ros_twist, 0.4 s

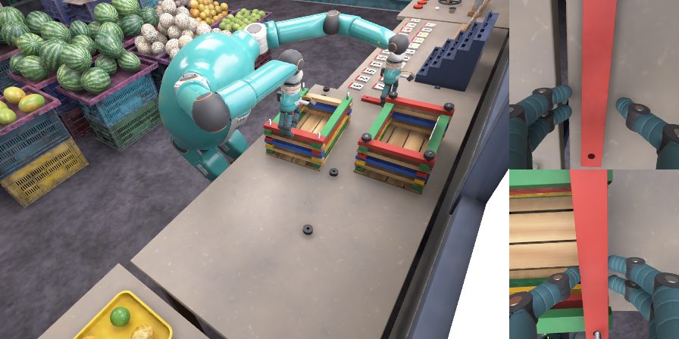R 410 -156 936, 0 -2 -100, -7 -100 2, 24, tips 0 -21 145, 12 20 146, -12 20 146. L 651 294 828, 0 2 -100, -16 -99 -2, 45, tips 0 32 146, 12 -31 147, -12 -31 147. Base. Camera 745 -940 1585, -39 61 -69, 89 45 -10

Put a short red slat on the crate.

right_twist: {linear: {x: -0.007, y: -0.005, z: 0.071}, angular: {x: 0.01, y: 0.00, z: 0.00}}
right_gripper: {position: 0.045}
right_thumb: {thumb_x: 0.000, thumb_y: -0.036, thumb_z: 0.001}
right_index: {index_x: 0.000, index_y: 0.036, index_z: 0.001}
right_middle: {middle_x: 0.000, middle_y: 0.036, middle_z: 0.001}
left_twist: {linear: {x: 0.000, y: 0.001, z: -0.020}, angular: {x: 0.00, y: 0.00, z: 0.00}}
left_gripper: {position: 0.010}
left_thumb: {thumb_x: 0.000, thumb_y: -0.020, thumb_z: -0.003}
left_index: {index_x: 0.000, index_y: 0.015, index_z: -0.002}
left_middle: {middle_x: 0.000, middle_y: 0.016, middle_z: -0.002}
cmd_vel: {linear: {x: 0.000, y: 0.000}, angular: {z: 0.000}}
